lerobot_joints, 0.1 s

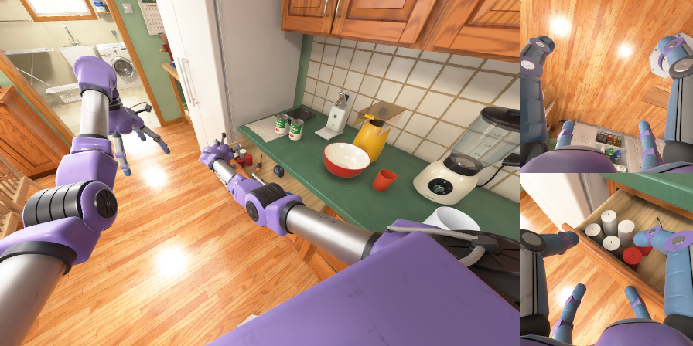R joints 54 -15 27 -41 -56 -136, 917 -170 146, 70 -39 -59, -70 -27 -66, 121, tips 0 -70 179, 69 0 179, -6 71 178, -69 0 179. L joints 74 -6 40 59 -154 149, 778 203 374, -1 7 -100, -17 -98 -7, 195, tips 0 110 179, 110 0 179, 0 -110 179, -110 0 179. Camera 95 -32 791, 66 -28 -70, -39 -92 0
{"right_j1.pos": 54.0, "right_j2.pos": -15.0, "right_j3.pos": 27.2, "right_j4.pos": -41.0, "right_j5.pos": -56.1, "right_j6.pos": -136.5, "right_grip.pos": 62, "right_thumb_x.pos": 0.0, "right_thumb_y.pos": -69.7, "right_thumb_z.pos": 179.1, "right_index_x.pos": 69.5, "right_index_y.pos": -0.1, "right_index_z.pos": 178.5, "right_middle_x.pos": -6.1, "right_middle_y.pos": 70.7, "right_middle_z.pos": 178.2, "right_ring_x.pos": -69.4, "right_ring_y.pos": 0.1, "right_ring_z.pos": 178.5, "left_j1.pos": 74.3, "left_j2.pos": -6.1, "left_j3.pos": 40.0, "left_j4.pos": 59.0, "left_j5.pos": -154.2, "left_j6.pos": 148.8, "left_grip.pos": 100, "left_thumb_x.pos": 0.0, "left_thumb_y.pos": 109.8, "left_thumb_z.pos": 178.8, "left_index_x.pos": 109.9, "left_index_y.pos": 0.0, "left_index_z.pos": 178.8, "left_middle_x.pos": 0.0, "left_middle_y.pos": -109.8, "left_middle_z.pos": 178.8, "left_ring_x.pos": -109.9, "left_ring_y.pos": 0.0, "left_ring_z.pos": 178.8}

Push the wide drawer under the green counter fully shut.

{"right_j1.pos": 51.2, "right_j2.pos": -12.1, "right_j3.pos": 29.0, "right_j4.pos": -51.6, "right_j5.pos": -50.6, "right_j6.pos": -134.6, "right_grip.pos": 61, "right_thumb_x.pos": 0.0, "right_thumb_y.pos": -69.3, "right_thumb_z.pos": 178.9, "right_index_x.pos": 69.8, "right_index_y.pos": -0.1, "right_index_z.pos": 178.6, "right_middle_x.pos": 4.2, "right_middle_y.pos": 69.0, "right_middle_z.pos": 179.2, "right_ring_x.pos": -69.8, "right_ring_y.pos": 0.1, "right_ring_z.pos": 178.6, "left_j1.pos": 74.2, "left_j2.pos": -6.1, "left_j3.pos": 40.1, "left_j4.pos": 59.0, "left_j5.pos": -154.1, "left_j6.pos": 148.8, "left_grip.pos": 100, "left_thumb_x.pos": 0.0, "left_thumb_y.pos": 109.8, "left_thumb_z.pos": 178.8, "left_index_x.pos": 109.9, "left_index_y.pos": 0.0, "left_index_z.pos": 178.8, "left_middle_x.pos": 0.0, "left_middle_y.pos": -109.9, "left_middle_z.pos": 178.8, "left_ring_x.pos": -109.9, "left_ring_y.pos": 0.0, "left_ring_z.pos": 178.8}
